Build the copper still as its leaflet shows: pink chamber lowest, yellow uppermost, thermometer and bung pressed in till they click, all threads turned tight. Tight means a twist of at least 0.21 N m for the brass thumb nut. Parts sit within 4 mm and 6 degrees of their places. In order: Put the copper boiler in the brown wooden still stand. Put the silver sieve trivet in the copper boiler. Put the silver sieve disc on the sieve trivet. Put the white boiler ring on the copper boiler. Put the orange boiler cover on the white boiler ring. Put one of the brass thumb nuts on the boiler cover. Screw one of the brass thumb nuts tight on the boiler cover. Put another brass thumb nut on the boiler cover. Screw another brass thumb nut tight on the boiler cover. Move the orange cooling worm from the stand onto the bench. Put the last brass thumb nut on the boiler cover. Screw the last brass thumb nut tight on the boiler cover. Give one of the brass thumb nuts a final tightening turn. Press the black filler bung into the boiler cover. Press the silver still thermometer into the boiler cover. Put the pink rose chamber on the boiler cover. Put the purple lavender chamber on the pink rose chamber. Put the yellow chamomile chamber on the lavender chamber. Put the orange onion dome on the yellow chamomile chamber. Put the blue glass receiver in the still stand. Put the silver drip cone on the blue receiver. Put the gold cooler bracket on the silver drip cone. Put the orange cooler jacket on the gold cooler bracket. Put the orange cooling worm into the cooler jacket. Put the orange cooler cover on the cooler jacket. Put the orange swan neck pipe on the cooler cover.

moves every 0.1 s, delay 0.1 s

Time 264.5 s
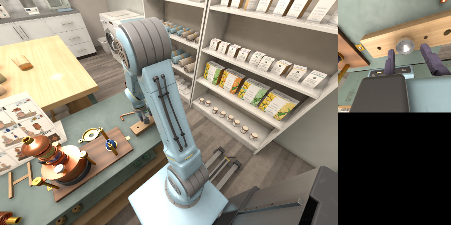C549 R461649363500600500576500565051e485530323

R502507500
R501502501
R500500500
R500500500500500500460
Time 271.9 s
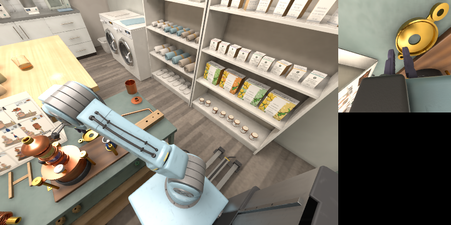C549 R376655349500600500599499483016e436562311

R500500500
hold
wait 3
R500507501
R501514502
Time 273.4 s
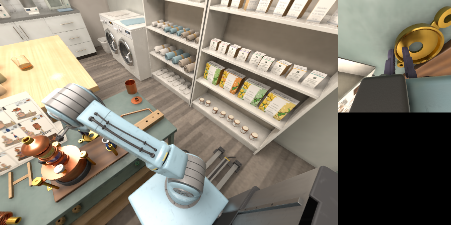C549 R377661349500600500599500483012e434564312

hold
hold
hold
hold
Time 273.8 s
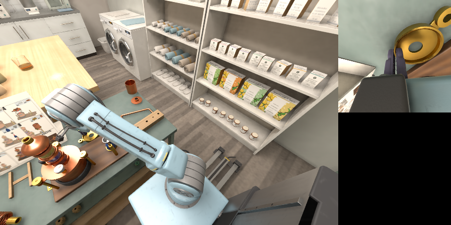C549 R377661349500600500599500483004e434564312

hold
R500492500
R500482500
R503469498
R506459496499497500500
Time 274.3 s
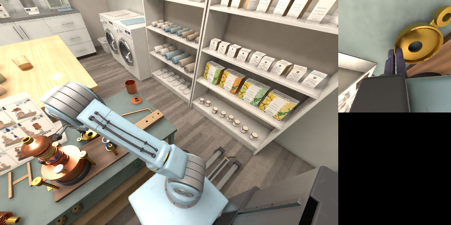C549 R377656349500600501599500483004e435562311

R512453492499486500500
R517454489500474499500
R523458484500468499500
R529463481500467499500
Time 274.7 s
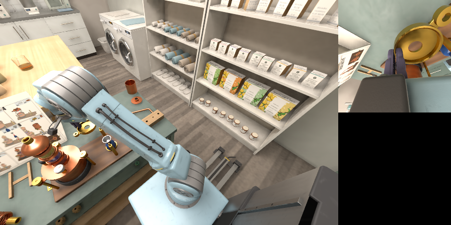C549 R383637345500600500599500510004e445550309

R534470478500468499500
R537476475500467499500
R539482474500467499500
R540486472500467499500
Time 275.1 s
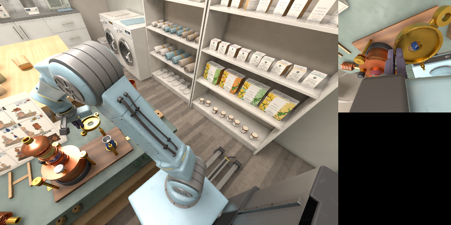C549 R398624335500600500582500557004e461536305

R542489472500467499500
R541492472500468499500
R537500475500470500500
R532507479500474500500
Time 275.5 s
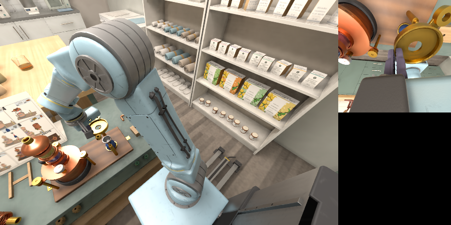C549 R414621324500600499550500587004e478526299

R520512487500481499500
R509512493500487499500
R503508498
R501502500501499500500
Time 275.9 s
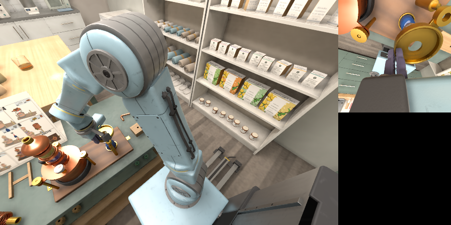C549 R423626317501600499520501598004e484523297

R500499500
hold
hold
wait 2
R496503501501500501500
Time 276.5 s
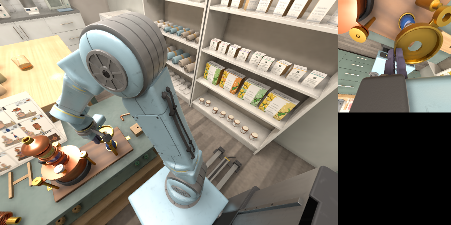C549 R423626317501600499520500598004e484524297

R493507502502501501500
R495508502502501500500
R498507501502501500500
R500507500
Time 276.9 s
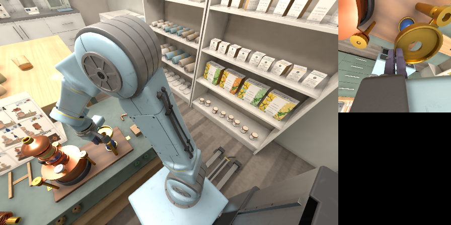C549 R421629318500600501521499598004e481525298

R500507500
R500507500
R500506500
hold
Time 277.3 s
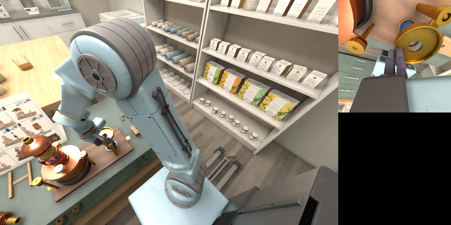C549 R421632318500600502521498598004e479525299

hold
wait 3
R500500501500500500510
hold
hold
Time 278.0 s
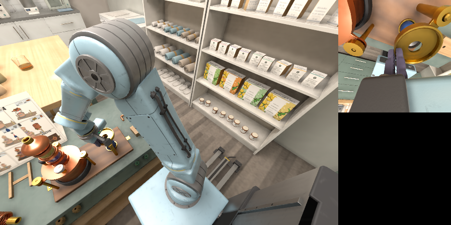C549 R421633318500600502521498598004e478526299

hold
R500497499
R500491498
R500488503
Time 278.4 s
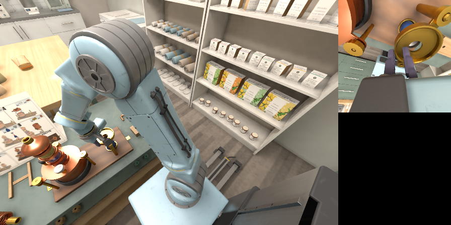C549 R421632318500600502521498598016e479526299

R499489513501502501500
R499493528502505502500
R499497542502506503500
R499501550503507503500
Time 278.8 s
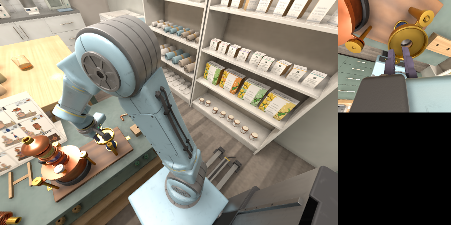C549 R421628324499600504525497597016e481525300

R499504554503508503500
R499505553503508503500
R499505554503508503500
R499504553503508504500
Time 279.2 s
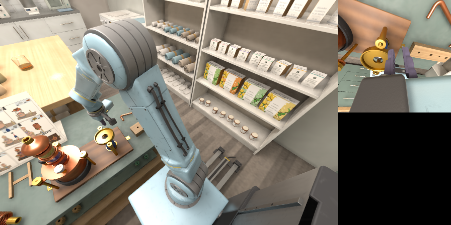C549 R421629344495600507534495594016e478528308

R499504554502508504500
R499504553502508504500
R498504552503508504500
R499504553503508504500
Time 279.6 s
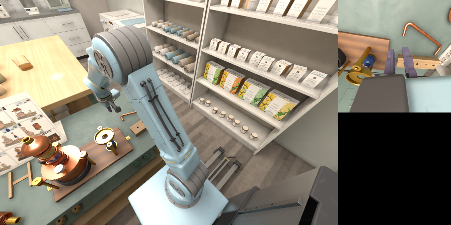C549 R420631370491599512547494588016e475533319

R499504553502508504500
R499504553502508505500
R498504553502508505500
R499504552502508504500
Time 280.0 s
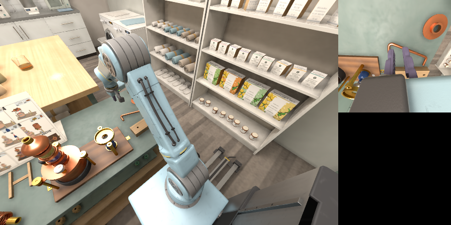C549 R420633394486598517558495581016e472541332

R499505553502508504500
R499504552502507505500
R498504554502507505500
R498504552502508505500
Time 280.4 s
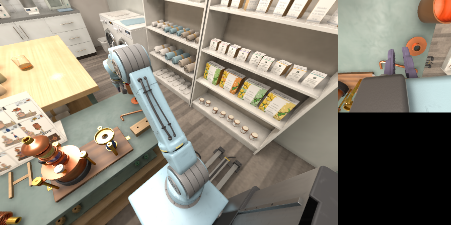C549 R419635417482596521567497574016e471552345

R498504548502507505500
R499503540502506504500
R499502527501504503500
R499501515
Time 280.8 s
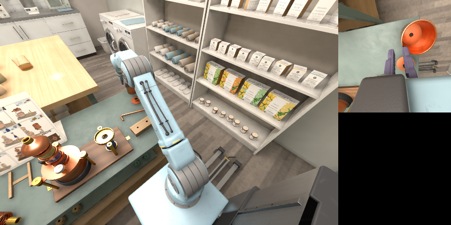C549 R419637438478594525575499566016e469566357

R500500507501501501500
hold
hold
hold
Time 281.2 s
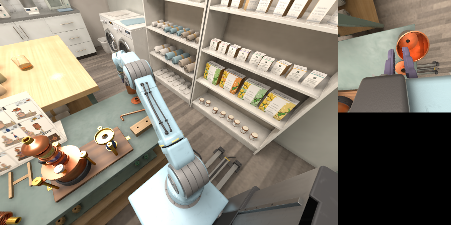C549 R419637442477594526576500565016e469570360

hold
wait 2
R499508499499500499500
R499516499
R499522500
